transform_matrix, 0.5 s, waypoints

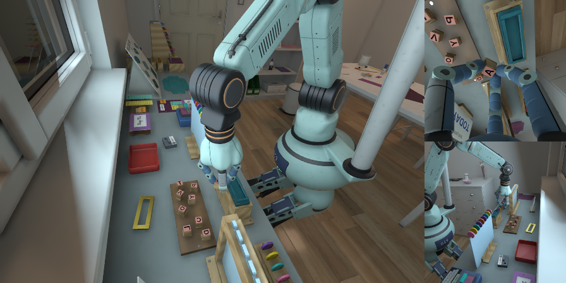R 340 305 134, -15 -2 -99, -82 57 11, 14, tips 0 -27 147, 7 5 147, -8 5 147. Camera 423 643 515, -11 -80 -59, -99 8 8
matrix: -0.558 -0.816 -0.152 0.340 -0.823 0.567 -0.022 0.305 0.105 0.113 -0.988 0.134; gripper: 0.014; thumb: 0.000 -0.027 0.147; index: 0.007 0.005 0.147; middle: -0.008 0.005 0.147

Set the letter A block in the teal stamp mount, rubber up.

matrix: 0.166 -0.965 -0.204 0.287 -0.986 -0.161 -0.041 0.287 0.007 0.208 -0.978 0.125; gripper: 0.010; thumb: 0.000 -0.025 0.146; index: 0.006 0.004 0.146; middle: -0.007 0.004 0.146
